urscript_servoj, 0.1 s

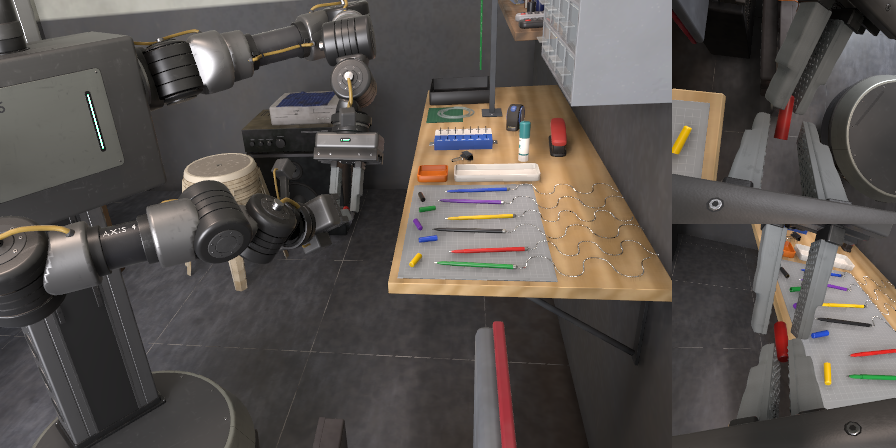R joints 72 -12 -81 65 -36 18 -154, 447 321 113, -27 89 -36, 75 43 50, 9. L joints 109 78 -103 129 -61 10 -95, 429 350 123, 25 -44 -86, -86 -50 0, 24. Torso joints 568. Camera 1111 -234 531, -69 57 -44, 67 74 -9
servoj([1.2530, -0.2122, -1.4157, 1.1429, -0.6249, 0.3066, -2.6959]) # right
rq_move(234) # right
servoj([1.8997, 1.3667, -1.8040, 2.2463, -1.0665, 0.1807, -1.6664]) # left
rq_move(200) # left
set_torso([0.568])

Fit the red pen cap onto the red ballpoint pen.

servoj([1.2538, -0.1987, -1.4145, 1.1520, -0.6271, 0.3117, -2.6965]) # right
rq_move(255) # right
servoj([1.9088, 1.3807, -1.7978, 2.2520, -1.0789, 0.1875, -1.6622]) # left
